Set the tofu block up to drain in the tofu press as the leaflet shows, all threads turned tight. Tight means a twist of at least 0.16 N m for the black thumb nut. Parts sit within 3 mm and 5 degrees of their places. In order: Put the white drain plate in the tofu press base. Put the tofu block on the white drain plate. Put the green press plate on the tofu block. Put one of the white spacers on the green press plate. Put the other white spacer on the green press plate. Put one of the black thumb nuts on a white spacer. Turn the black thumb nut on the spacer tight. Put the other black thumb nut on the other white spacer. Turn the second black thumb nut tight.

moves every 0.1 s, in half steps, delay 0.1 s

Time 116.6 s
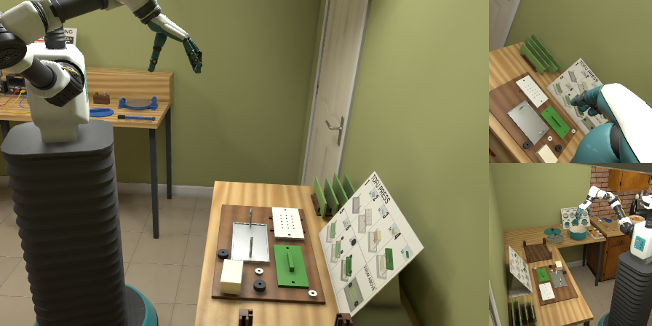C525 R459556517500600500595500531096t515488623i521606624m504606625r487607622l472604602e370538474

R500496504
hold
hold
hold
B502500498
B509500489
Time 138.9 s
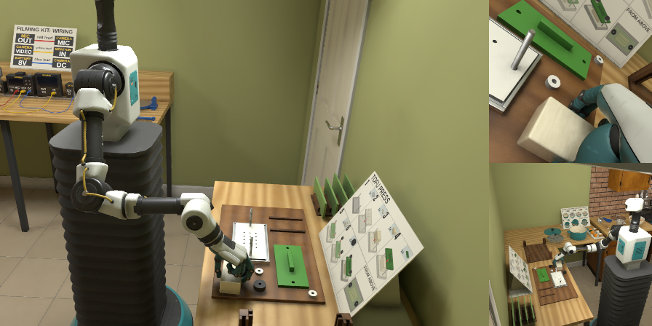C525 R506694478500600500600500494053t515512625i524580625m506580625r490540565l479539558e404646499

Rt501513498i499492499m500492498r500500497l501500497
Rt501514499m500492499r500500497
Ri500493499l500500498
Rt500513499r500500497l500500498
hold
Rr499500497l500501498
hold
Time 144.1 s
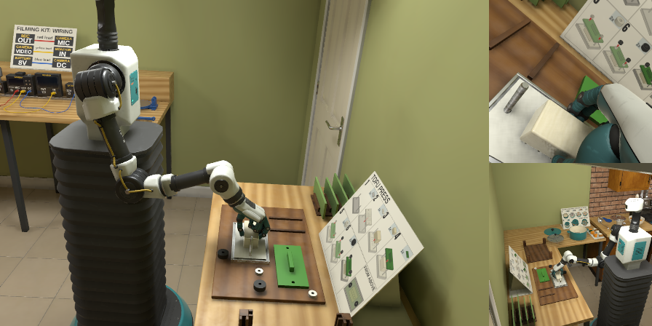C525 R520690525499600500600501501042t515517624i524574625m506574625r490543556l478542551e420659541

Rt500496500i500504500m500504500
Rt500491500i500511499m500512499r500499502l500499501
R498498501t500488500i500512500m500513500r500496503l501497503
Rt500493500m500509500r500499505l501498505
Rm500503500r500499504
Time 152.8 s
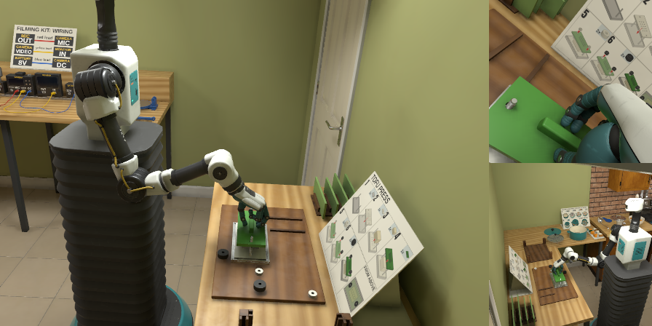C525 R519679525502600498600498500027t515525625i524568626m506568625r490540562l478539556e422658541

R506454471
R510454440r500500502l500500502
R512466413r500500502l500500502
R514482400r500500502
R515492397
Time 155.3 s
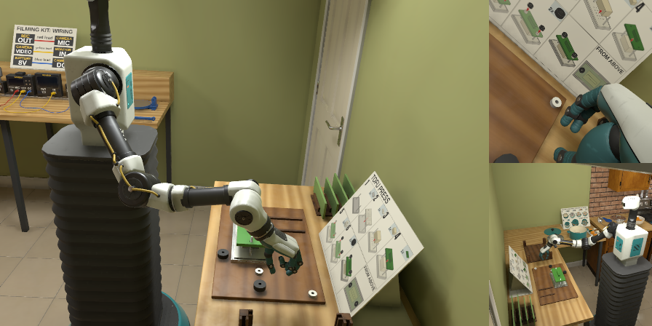C525 R539676465502600498599498510026t515526625i524568626m506568625r490540566l479539560e439636491

B497457542
B497457541
B498461538
B498464534
B498470529
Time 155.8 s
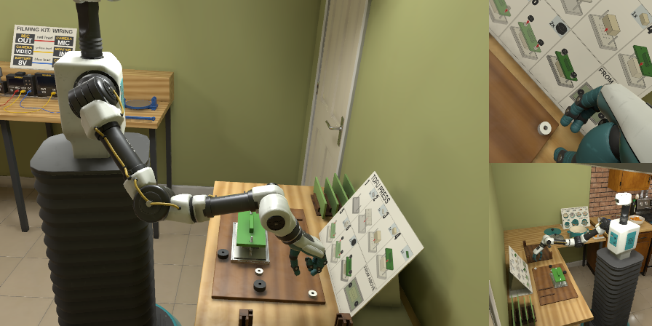C525 R556676465502600498597498525026t515526625i524568626m506568625r490540566l479539560e453636477

B498477522
B498485515
B499494506
hold
hold
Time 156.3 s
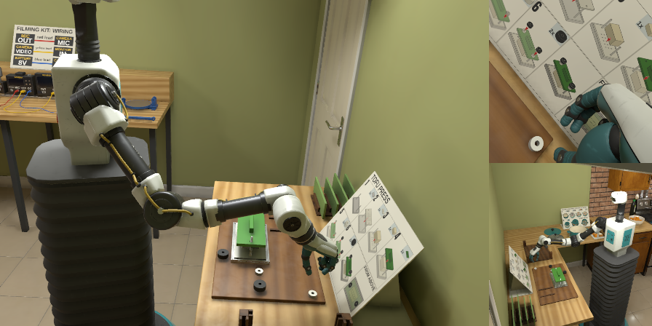C525 R562676467502600498595498531026t515526625i524568626m506568625r490540566l479539560e460636471

hold
hold
hold
hold
hold
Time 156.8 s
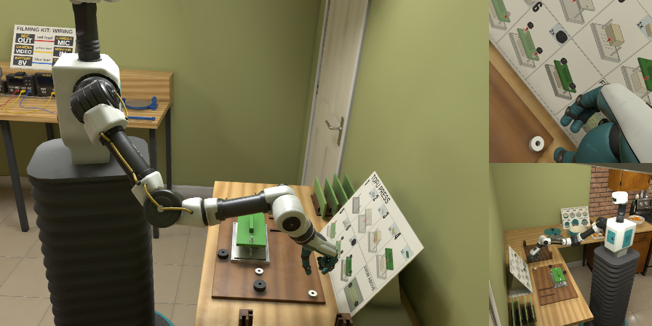C525 R562676467502600498595498531026t515526625i524568626m506568625r490540566l479539560e460636471

hold
hold
hold
R501510506t500496500i500503500m500503500
R504524510
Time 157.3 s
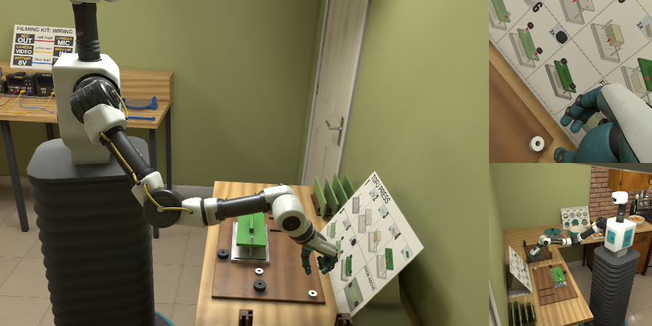C525 R562677467502600498595498531028t515526625i524569626m506569625r490540566l479539560e460636471

R505544511503498501500m500503500
R501554506503496501500
R498550504
R497538502500498500500
R498518501
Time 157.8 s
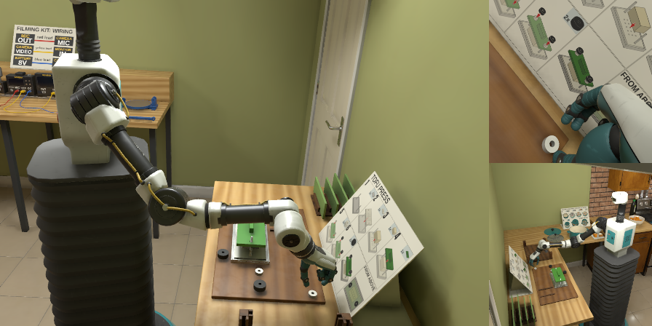C525 R563688468501600500595499533034t515522625i524571626m506571625r490540566l479539560e462636475

hold
R497496502500500500500
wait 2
R496514500
R496530500
R495534503
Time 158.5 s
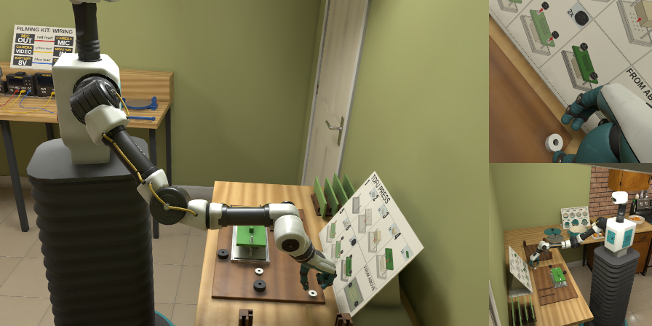C525 R563691468501600500594499533034t515522625i524571626m506571625r490540566l479539560e463636476

R497524502t500506500i500493500m500495500
R498512501
Rt500506500i499493500m500495500
Rt499506500i499493500m500495500
Rt499506500i500493500m500495500
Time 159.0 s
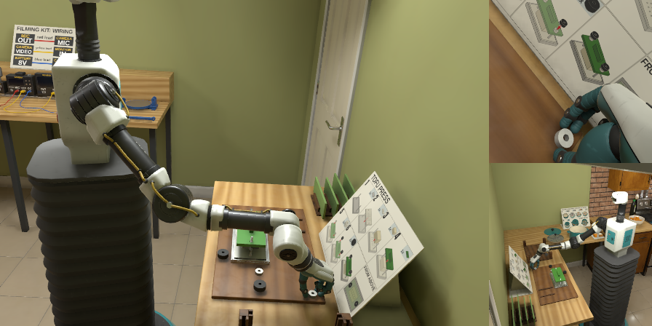C525 R563697468501600500594499533024t516526625i524564626m506567625r490540566l479539560e464636478

Rt500506499i500493499m500495500
Rt500502499i500498499m500495500
Rm500497500
Rt500511498i499494499m500498499r500500499
Rt501518495i499491497m500496497r500500497l500500497
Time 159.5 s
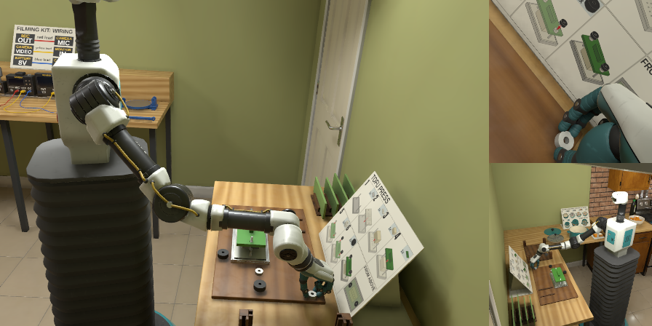C525 R563697468501600500594499533018t515527625i524559626m506561626r490540566l479539560e464636478

R497488502t501523493i498489496m500493496l501500497
R497468502r500500497
R497436502t502520494r500500497l501501498
R491406505m499491496l500500498
R479396515t503519494r500500497l500500498
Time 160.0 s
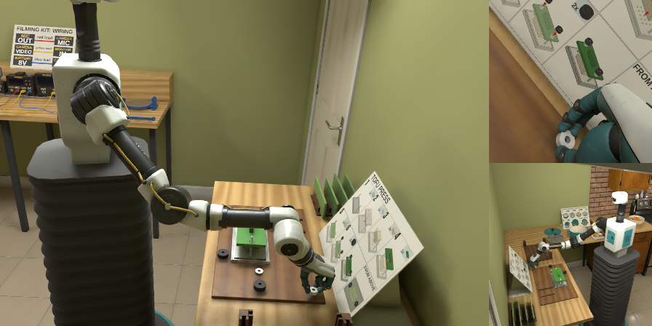C525 R563691468501600500594499533015t514529624i524558626m507562625r490540562l479540556e462637476

R460404531r500500497l500500498
R440426548
R424454563t503519494r500501498l500501498
R415478571
R411492573
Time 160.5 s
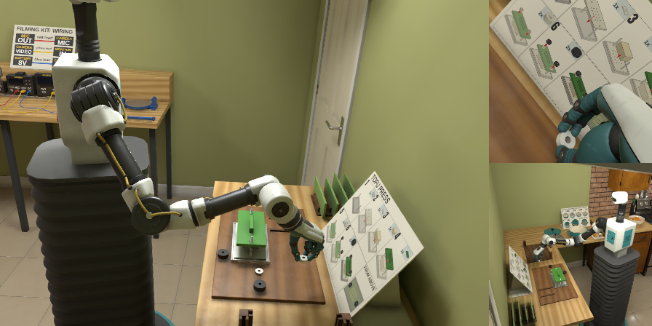C525 R550671479502600500594498533015t515530624i524557625m506562625r491541558l479541553e447643467

R411498573r499501499l500501499
R412498575
R416500573
R421504570t503519494r500501499l500500499
R432510558
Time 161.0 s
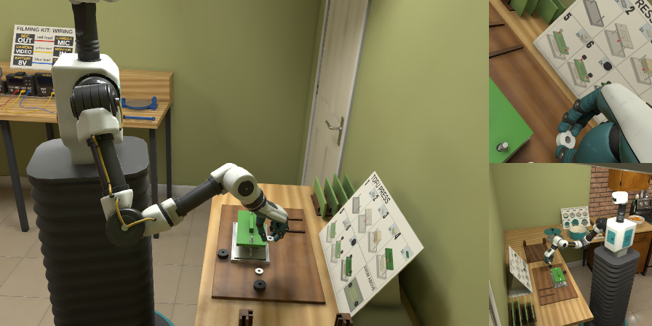C525 R530670496502600500595498533015t515530624i524557625m506562625r490542557l478542552e434651469

R452514544
R473514526
R488508512t503517496i498492498m500492497
Rt503514497i498493498m500493498
Rm500493497
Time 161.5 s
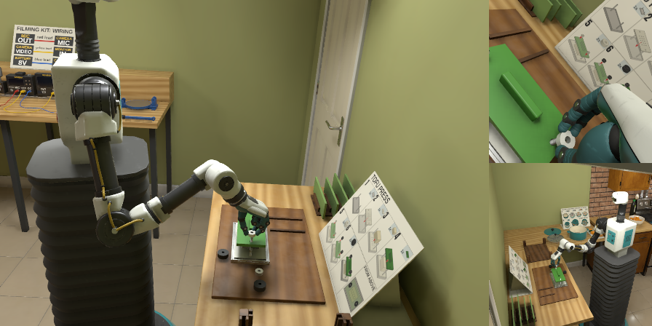C525 R519673505501600500595499533015t515529625i524558626m506562625r490542556l478542551e425657478

Rt502514496
R499496503
hold
hold
R502498503
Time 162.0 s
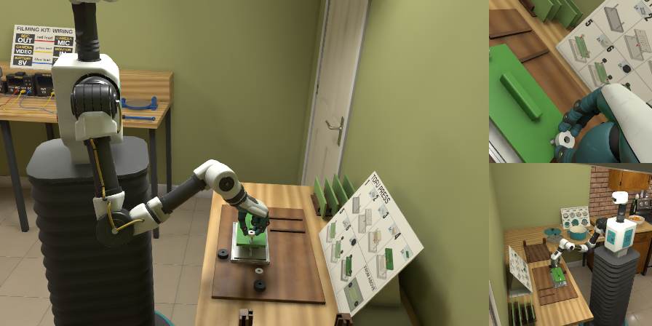C525 R519673505501600500594499533016t516529625i524558626m506561625r490542556l478542551e425657478

hold
hold
Rt501516496i499491497
hold
Rt501517495
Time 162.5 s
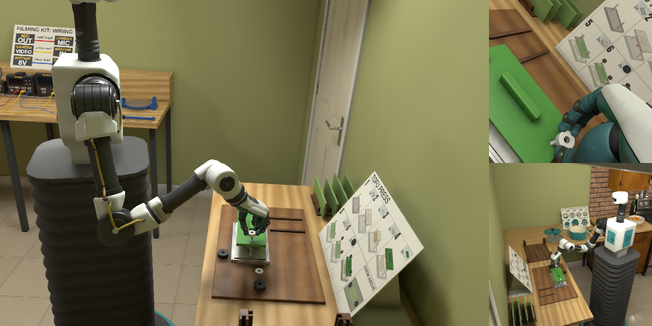C525 R519673505501600500594499533015t516529625i524558626m506561625r490542556l478542551e425657478

R500500504505500504500
R500502504510502505500
R501504502
R501506502503500501500t501514496i498492497
R499506503
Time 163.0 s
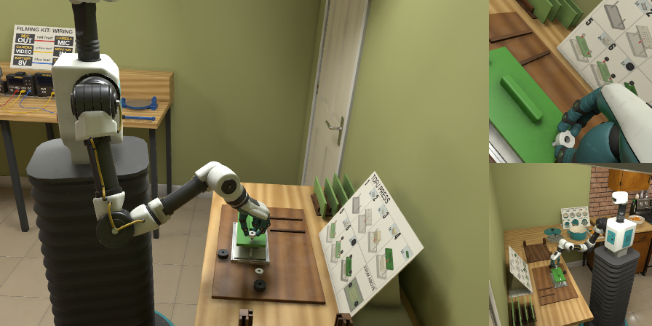C525 R519674505499600505595500532015t516529625i525558626m506562625r490542556l478542551e426656476

R499504503
R499504503
R499504503
hold
hold
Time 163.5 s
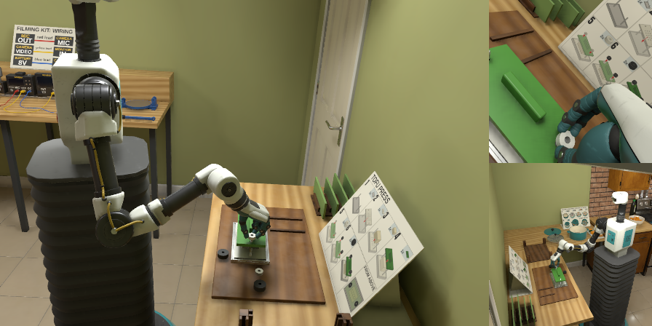C525 R519676505499600505595499532015t515529625i525557626m506561625r490542556l478542551e425656476

R499498503
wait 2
R499506503
R499514503
R498514501
R498510501t502511497i498495498m500495498
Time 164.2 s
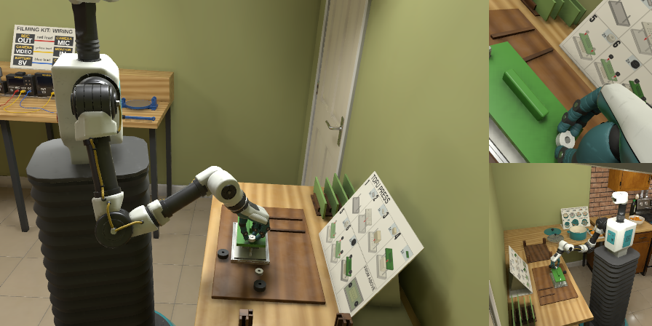C525 R519679506499600505595499532015t515529625i525557626m506561625r490542556l478542551e424657477

Rt501504499i499498499m500498499
Rt500499500i500501500m500501500
Rt500497500i500503500m500503500
Rt500495500i500504500m500505500
Rt500492499i501514499m500511500r500500503l500499504
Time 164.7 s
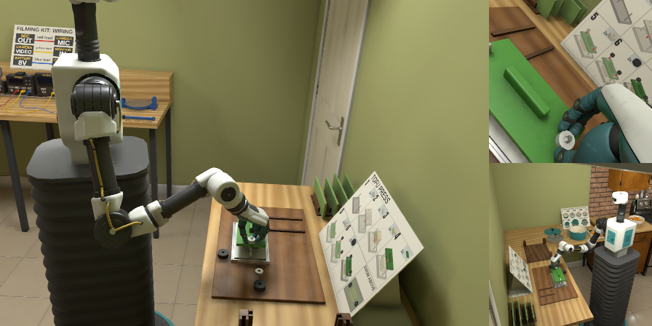C525 R519680505499600505595499532020t515526625i524560626m507564625r490542556l478542551e424657477

Ri500511499m500507500r500499504l500499503
Rt500497500i499507500r500498507l501498506
Rt500502500l501499503
R502488496500498500500m500499500r500500503l500500503
R504470488i500499500r500500502l500500502
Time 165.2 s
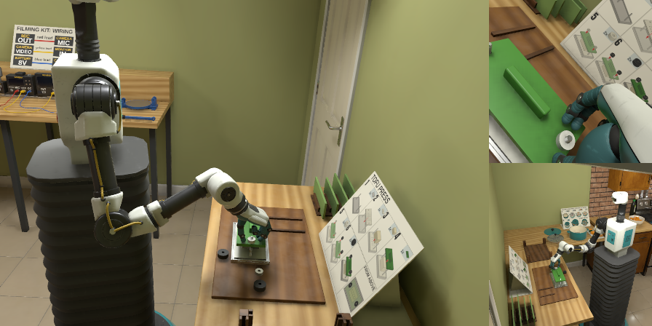C525 R519680505499600505595500533035t515521624i524572626m507572625r490540563l478539557e424657477

R514466466497494499500r500500502
R526480435496488498500
R530516426496484498500r500500501l501500501
R521554443496484498500
R512570469496486498500m500501500
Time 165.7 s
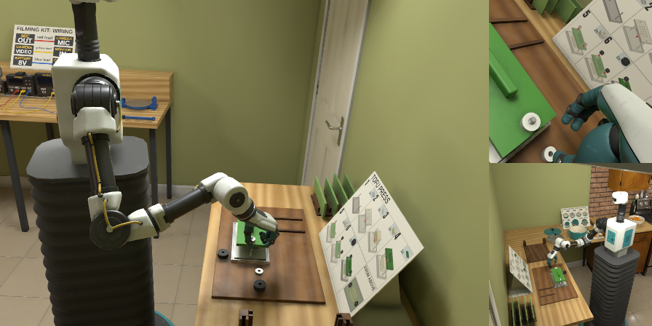C525 R524678492499600503591500541033t515522624i524571626m507571625r490541565l479539559e428648460

R505564490496488498500
R501540502
R499518503499498498500
hold
hold
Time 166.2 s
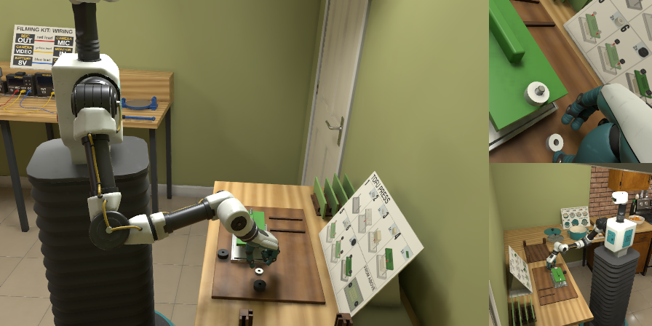C525 R526690489501600501588499547034t515522624i524571626m507572625r490541566l479539559e427649462

hold
hold
hold
R499514503499498498500
R499530503
R499534503
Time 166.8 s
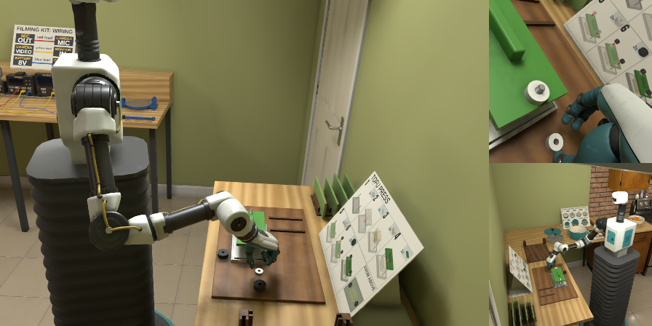C525 R526691489501600501588499548034t515522624i524571626m507572625r490541566l479539559e426649463

R501526502t500505500i500494500m500496500
R501514502
Rt500505500i500494500m500495500
Rt500505500i500494500m500495500
Rt500505500i500494500m500495500
